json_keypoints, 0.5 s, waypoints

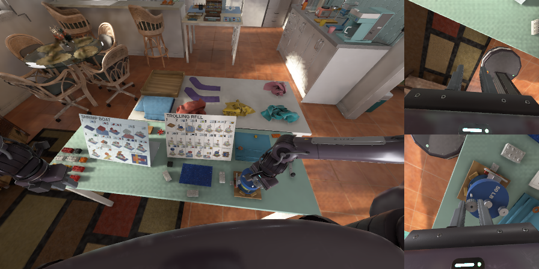R 321 -300 177, 0 0 -100, 96 29 0, 23. L 369 450 323, 0 0 -100, 4 -100 0, 31. Base. Camera 128 -10 855, 60 -9 -79, -15 -99 0
{"right": {"points": [320.7, -300.2, 297.5, 300.6, -306.1, 177.4, 341.7, -293.7, 177.6]}, "left": {"points": [368.6, 449.7, 442.7, 370.2, 424.6, 322.6, 368.0, 475.4, 322.7]}, "base": [0.0, 0.0, 0.000]}

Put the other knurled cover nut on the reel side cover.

{"right": {"points": [320.1, -297.6, 264.9, 302.0, -303.0, 144.8, 338.8, -291.9, 144.9]}, "left": {"points": [368.9, 449.9, 442.5, 370.5, 424.6, 322.4, 368.3, 475.5, 322.5]}, "base": [0.0, -0.1, 0.000]}
